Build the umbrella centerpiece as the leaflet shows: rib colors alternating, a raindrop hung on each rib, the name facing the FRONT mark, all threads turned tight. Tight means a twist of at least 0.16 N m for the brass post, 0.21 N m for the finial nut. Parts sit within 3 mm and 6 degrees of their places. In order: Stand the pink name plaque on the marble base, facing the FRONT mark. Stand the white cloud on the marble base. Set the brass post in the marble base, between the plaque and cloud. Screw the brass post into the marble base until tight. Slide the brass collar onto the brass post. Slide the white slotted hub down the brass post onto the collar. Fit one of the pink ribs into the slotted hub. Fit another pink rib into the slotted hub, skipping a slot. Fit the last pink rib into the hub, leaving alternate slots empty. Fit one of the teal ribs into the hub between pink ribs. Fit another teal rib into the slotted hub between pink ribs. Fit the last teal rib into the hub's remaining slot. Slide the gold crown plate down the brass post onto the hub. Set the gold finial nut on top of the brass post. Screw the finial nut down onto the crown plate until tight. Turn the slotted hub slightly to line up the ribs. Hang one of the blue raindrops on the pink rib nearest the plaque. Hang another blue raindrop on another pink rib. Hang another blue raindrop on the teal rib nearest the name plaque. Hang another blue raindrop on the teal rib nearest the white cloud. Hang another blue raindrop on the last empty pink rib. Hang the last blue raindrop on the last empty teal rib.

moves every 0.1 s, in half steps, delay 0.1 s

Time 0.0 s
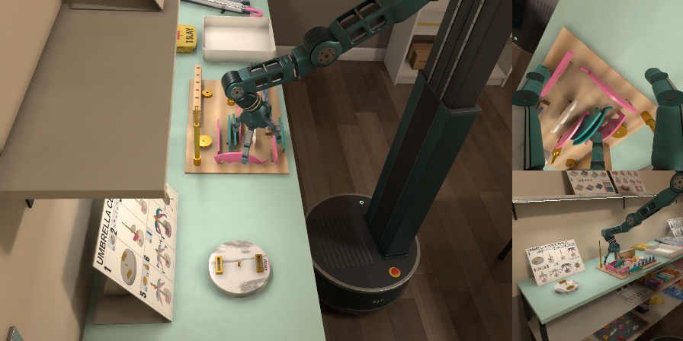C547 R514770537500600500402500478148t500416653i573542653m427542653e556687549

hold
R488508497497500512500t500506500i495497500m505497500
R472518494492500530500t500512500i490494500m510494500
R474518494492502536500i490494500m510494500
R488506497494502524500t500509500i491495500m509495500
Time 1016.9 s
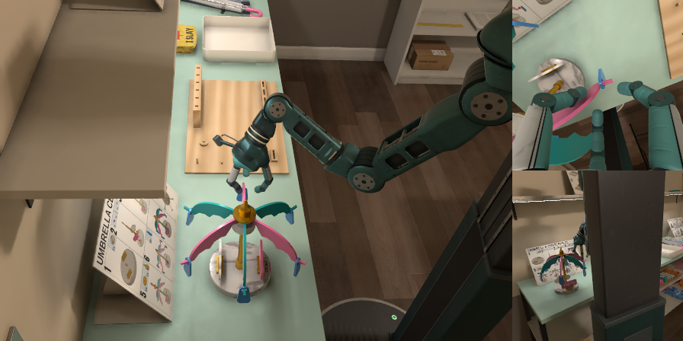C547 R509745469500600500580500559048t500473653i537521652m476514653e580709453

R492498500t500500499
R494500500
Rt500499499
hold
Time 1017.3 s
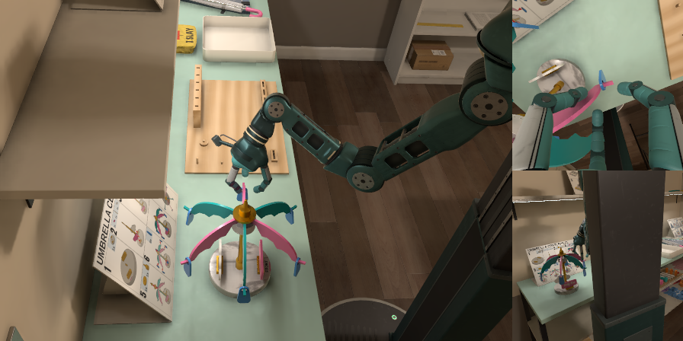C547 R508745469500600500580500559047t500474653i537521652m476514653e579709453

hold
R500484500
R500466500501500502500
R500436500504498505500
R502416499508496514500
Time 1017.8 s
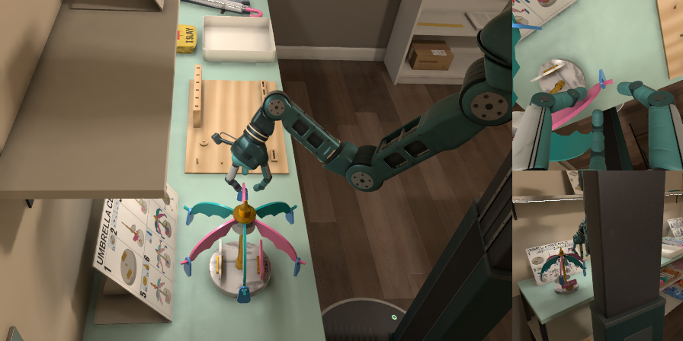C547 R508742469500600500580500559048t500473652i537521652m476514653e578709453

R507412496526482530500
R516428491544466543500
R521446485557452546500
R521462485562446540500
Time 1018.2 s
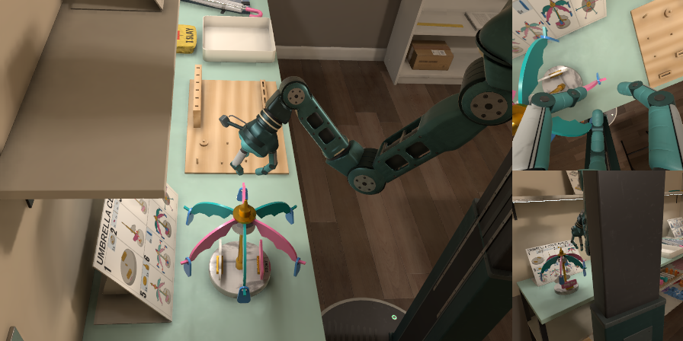C547 R509725469479597516572504569048t500473652i537521652m476514653e581711451

R519476488566444533500
R520484490566444526500
R520490490568442519500
R520494490569440515500
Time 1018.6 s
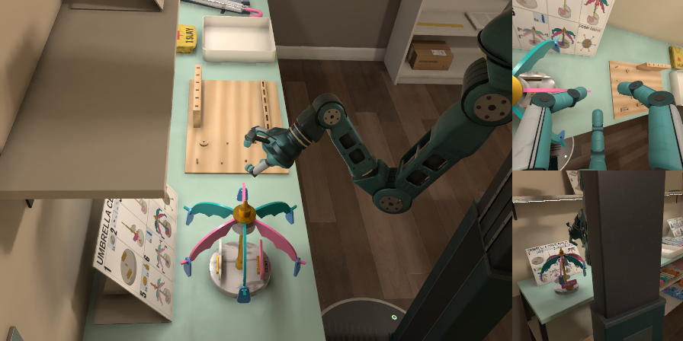C547 R512718467446574540542482589048t500473652i537521652m476514653e597717443

R520496490570440510500
R522498491569442509500
R522500491571442506500
R521502492570440502500
